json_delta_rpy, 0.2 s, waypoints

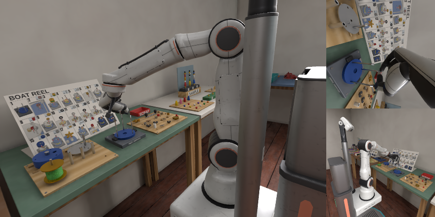R 606 44 145, 22 -69 -69, 96 26 5, 5, tips 25 47 154, 26 83 157, 9 64 90, -14 60 80, -31 59 72. Base. Camera -160 533 426, 66 -69 -30, -74 -67 -8

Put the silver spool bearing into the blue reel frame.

{"arm": {"position": {"x": 0.5, "y": -0.1, "z": -3.0}, "rotation": {"roll": -0.2, "pitch": -0.1, "yaw": 0.1}, "grip": 0.00, "thumb": {"thumb_x": 0.6, "thumb_y": 5.2, "thumb_z": -2.0}, "index": {"index_x": 0.9, "index_y": -5.6, "index_z": -2.5}, "middle": {"middle_x": 0.0, "middle_y": 0.1, "middle_z": 0.0}, "ring": {"ring_x": 0.1, "ring_y": -0.4, "ring_z": 0.1}, "little": {"little_x": 0.7, "little_y": -0.3, "little_z": 0.3}}, "base": {"forward": 0.0, "left": 0.1, "turn_left": 0.0}}
